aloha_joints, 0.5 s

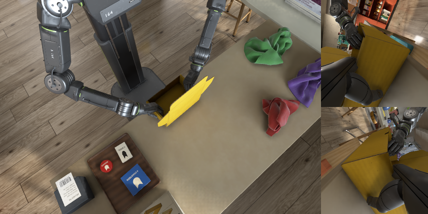R joints 14 37 -47 90 74 -30 -84, 459 -104 22, 48 10 -87, 2 99 13, 6, tips 11 31 103, 18 49 104, 3 51 105, -11 53 102, -24 55 92. L joints 55 46 -108 90 69 2 -48, 460 127 23, 48 -11 -87, -2 99 -14, 6, tips 12 -29 104, 18 -48 105, 3 -48 105, -10 -50 102, -23 -51 92. Torso joints 831. Base. Camera 767 -254 944, -33 19 -92, 61 79 -6
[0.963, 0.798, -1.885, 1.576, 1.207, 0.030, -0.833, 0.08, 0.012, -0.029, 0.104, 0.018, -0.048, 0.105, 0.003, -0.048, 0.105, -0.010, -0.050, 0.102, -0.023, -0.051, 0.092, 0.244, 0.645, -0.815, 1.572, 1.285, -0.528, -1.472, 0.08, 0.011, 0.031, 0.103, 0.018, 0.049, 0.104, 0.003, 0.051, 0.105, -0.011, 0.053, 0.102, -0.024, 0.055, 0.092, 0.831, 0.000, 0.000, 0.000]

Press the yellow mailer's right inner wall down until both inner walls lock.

[0.994, 0.798, -1.950, 1.571, 1.199, 0.090, -0.809, 0.00, 0.012, -0.037, 0.102, 0.018, -0.045, 0.104, 0.003, -0.046, 0.104, -0.010, -0.049, 0.101, -0.023, -0.051, 0.091, 0.243, 0.644, -0.817, 1.577, 1.280, -0.526, -1.469, 0.00, 0.012, 0.037, 0.101, 0.018, 0.048, 0.104, 0.003, 0.048, 0.104, -0.010, 0.051, 0.101, -0.023, 0.053, 0.092, 0.831, 0.009, -0.083, 0.000]
